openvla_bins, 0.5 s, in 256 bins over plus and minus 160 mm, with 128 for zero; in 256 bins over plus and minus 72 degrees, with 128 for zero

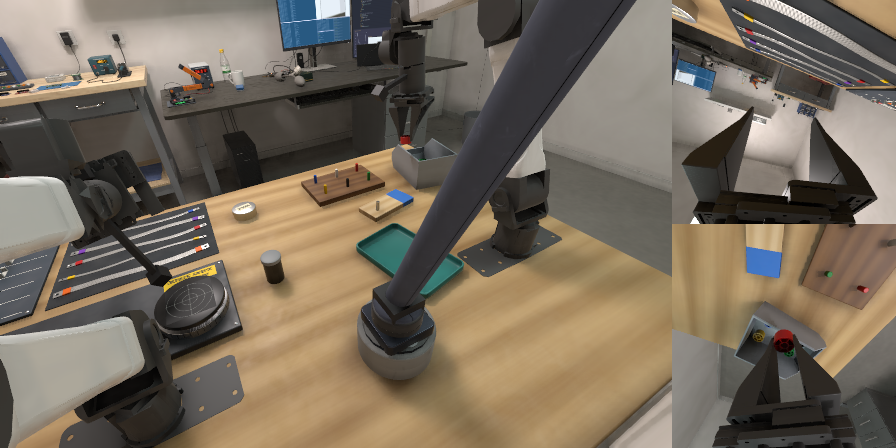R 164 -206 717, 15 83 54, -84 -18 52, 24. L -350 -9 521, -39 -17 91, -85 46 -28, 75. Camera 385, -6 -81 -59

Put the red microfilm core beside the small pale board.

104 141 104 121 76 100 63 128 128 128 128 128 128 255
